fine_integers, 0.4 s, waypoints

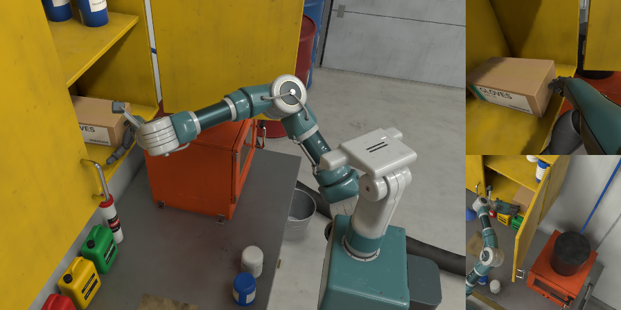R 681 -120 623, 71 11 -70, 15 -99 0, 96, tips 15 -26 115, 20 120 116, 4 120 118, -13 120 113, -28 117 92. Camera 188 576 1320, 19 -71 -68, -96 -27 1
68069,-12040,62291,-28339,-2103,-11921,9600,1485,-2598,11487,2048,11964,11563,391,11966,11752,-1265,12003,11344,-2830,11722,9215

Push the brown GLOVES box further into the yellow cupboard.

67411,-12050,62632,-28203,-2132,-12327,9600,1493,-2645,11479,2129,11938,11540,398,11922,11760,-1259,12005,11340,-2835,11753,9245
